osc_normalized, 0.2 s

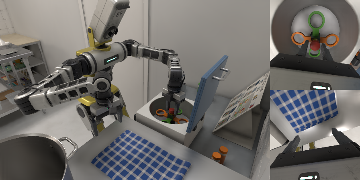R 390 -310 217, 0 0 -100, -17 -98 0, 110. L 504 36 143, 0 0 -100, 98 -18 0, 43. Base. Camera 837 -663 714, -55 66 -51, 78 63 -3

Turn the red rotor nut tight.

[0.000, 0.000, 0.000, 0.000, 0.000, 0.000, -1.00, 0.000, 0.000, 0.000, 0.000, 0.001, 0.008, 0.22, 0.000, 0.000, 0.000]
